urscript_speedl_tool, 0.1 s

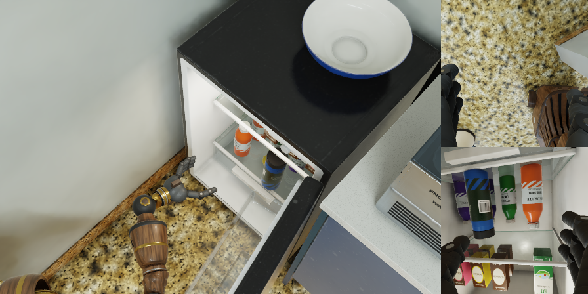R -35 1605 730, 79 22 57, -59 0 81, 113, tips 0 -66 145, 23 65 147, 0 65 147, -23 65 147. L -1078 1300 443, 0 100 0, 98 0 19, 126, tips 0 76 145, 23 -74 147, 0 -74 147, -23 -74 147. Camera 1751, 2 88 47, 100 -2 0

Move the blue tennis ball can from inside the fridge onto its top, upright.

speedl(in_tool([-0.024, -0.115, 0.099, 0.00, 0.00, 0.00]), a=5) # right
rq_move(26) # right
set_thumb([0.000, 0.000, 0.000]) # right
set_index([0.000, 0.000, 0.000]) # right
set_middle([0.000, 0.000, 0.000]) # right
set_ring([0.000, 0.000, 0.000]) # right
speedl(in_tool([0.000, 0.000, 0.000, 0.00, 0.00, 0.00]), a=5) # left
rq_move(0) # left
set_thumb([0.000, 0.000, 0.000]) # left
set_index([0.000, 0.000, 0.000]) # left
set_middle([0.000, 0.000, 0.000]) # left
set_ring([0.000, 0.000, 0.000]) # left
